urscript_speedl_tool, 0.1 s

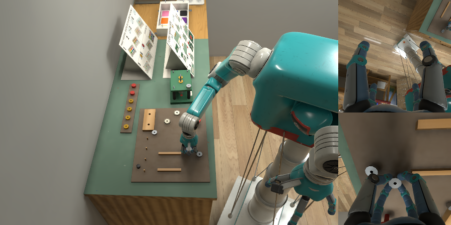R 31 1129 700, 0 100 1, -67 -1 75, 20, tips 0 -16 123, 17 0 123, 0 17 123, -16 0 123. L 276 658 263, 0 100 0, -88 0 48, 126, tips 0 73 123, 73 0 123, 0 -73 123, -73 0 123. Base. Camera 1165, -4 77 64, 100 6 0

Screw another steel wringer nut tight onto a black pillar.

speedl(in_tool([-0.039, 0.053, -0.091, 0.00, 0.00, -0.56]), a=5) # right
rq_move(245) # right
set_thumb([0.000, 0.000, 0.000]) # right
set_index([0.000, 0.000, 0.000]) # right
set_middle([0.000, 0.000, 0.000]) # right
set_ring([0.000, 0.000, 0.000]) # right
speedl(in_tool([0.000, 0.000, 0.000, 0.00, 0.00, 0.00]), a=5) # left
rq_move(0) # left
set_thumb([0.000, 0.000, 0.000]) # left
set_index([0.000, 0.000, 0.000]) # left
set_middle([0.000, 0.000, 0.000]) # left
set_ring([0.000, 0.000, 0.000]) # left
set_base([0.000, 0.000, 0.00])
